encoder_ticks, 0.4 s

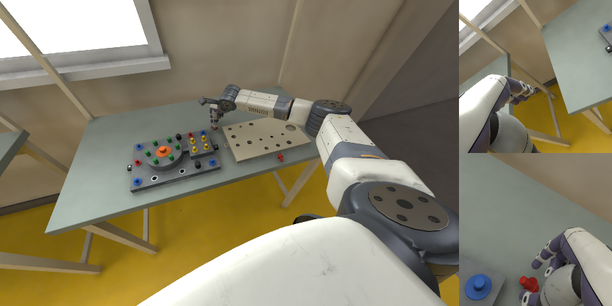R joints 71 46 -78 82 55 -53 57, 692 -253 42, 4 21 -98, 98 -18 0, 19, tips 15 23 125, 15 70 126, 7 43 74, -10 40 66, -22 39 60. L joints -7 83 53 127 91 -100 32, 373 399 325, 0 0 -100, -100 0 0, 96, tips 15 12 123, 21 -106 124, 4 -106 125, -13 -107 122, -28 -104 102. Torso joints 687. Base. Head -28 50. Camera 117 -37 542, 56 -30 -77, -47 -88 0
2850,2573,1161,2981,2670,1445,2702,19,15,23,125,15,70,126,7,43,74,-10,40,66,-22,39,60,1965,2995,2650,3494,3086,915,2412,96,15,12,123,21,-106,124,4,-106,125,-13,-107,122,-28,-104,102,687,0,0,2048,1727,2619

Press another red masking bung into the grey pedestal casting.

2922,2492,1088,2966,2575,1270,2703,19,15,23,124,15,70,126,6,43,74,-10,40,65,-22,39,60,1965,2996,2650,3493,3086,915,2412,96,15,12,123,21,-106,124,4,-106,125,-13,-107,122,-28,-104,102,686,0,0,2048,1728,2619
